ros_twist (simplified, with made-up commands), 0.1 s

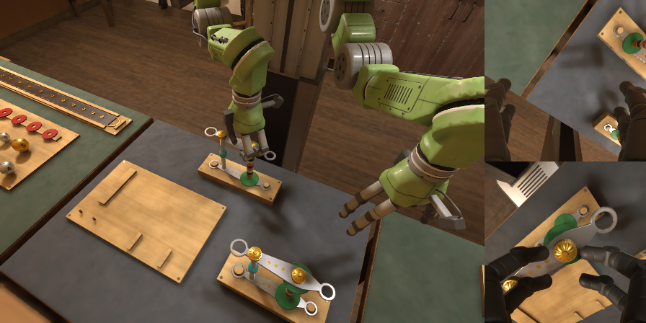R 349 61 1034, 0 0 -100, 61 79 0, 33, tips 19 -24 131, 18 24 131, -18 24 131, -18 -24 131. L 422 395 1081, 0 0 -100, 59 -81 0, 126, tips 18 74 147, 18 -74 147, -18 -74 147, -18 74 147. Base. Camera 768 258 1540, -57 -28 -77, -45 89 1

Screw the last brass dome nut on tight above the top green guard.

right_twist: {linear: {x: 0.010, y: 0.036, z: -0.003}, angular: {x: 0.03, y: 0.01, z: 2.13}}
right_gripper: {position: 0.033}
right_thumb: {thumb_x: 0.000, thumb_y: 0.000, thumb_z: 0.000}
right_index: {index_x: 0.000, index_y: 0.000, index_z: 0.000}
right_middle: {middle_x: 0.000, middle_y: 0.000, middle_z: 0.000}
right_ring: {ring_x: 0.000, ring_y: 0.000, ring_z: 0.000}
left_twist: {linear: {x: 0.000, y: 0.000, z: 0.000}, angular: {x: 0.00, y: 0.00, z: 0.00}}
left_gripper: {position: 0.126}
left_thumb: {thumb_x: 0.000, thumb_y: 0.000, thumb_z: 0.000}
left_index: {index_x: 0.000, index_y: 0.000, index_z: 0.000}
left_middle: {middle_x: 0.000, middle_y: 0.000, middle_z: 0.000}
left_ring: {ring_x: 0.000, ring_y: 0.000, ring_z: 0.000}
cmd_vel: {linear: {x: 0.000, y: 0.000}, angular: {z: 0.00}}
